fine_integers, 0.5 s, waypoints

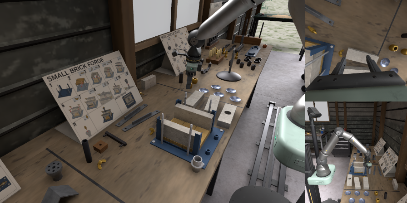R 557 -1 137, 9 -7 -99, 35 -93 9, 63. Base. Camera 246 837 556, 45 -72 -52, -85 -53 0
55693,-97,13676,30090,5536,1144,6263,0,0,0

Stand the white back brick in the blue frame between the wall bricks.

70473,-4502,12001,26023,13255,2772,6262,2,3,0
